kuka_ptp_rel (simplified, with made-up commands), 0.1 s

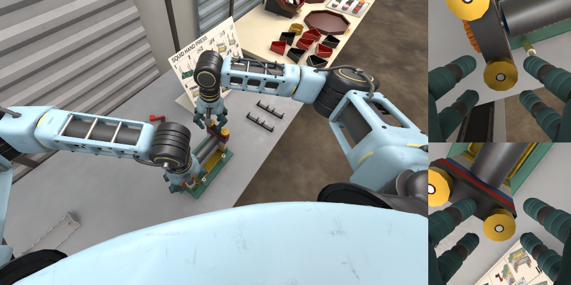R joints 72 29 -83 98 75 -91 -7, 456 -73 182, 0 0 -100, 26 96 0, 40, tips 19 -28 131, 19 29 131, -19 28 131, -19 -28 131. L joints 85 26 -102 132 -104 83 36, 269 37 181, 0 0 -100, 33 -94 0, 40, tips 19 28 131, 19 -28 131, -19 -28 131, -19 28 131. Torso joints 841. Base. Camera 117 -13 672, 46 -10 -88, -21 -98 0

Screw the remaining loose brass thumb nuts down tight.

R: PTP_REL {A1 0.91, A2 -0.65, A3 -1.07, A4 -1.27, A5 0.59, A6 0.83, A7 -8.96}
R: GRIP(40.6)
L: PTP_REL {A1 -0.10, A2 0.02, A3 -0.14, A4 0.05, A5 -0.18, A6 -0.07, A7 0.17}
L: GRIP(28.7)
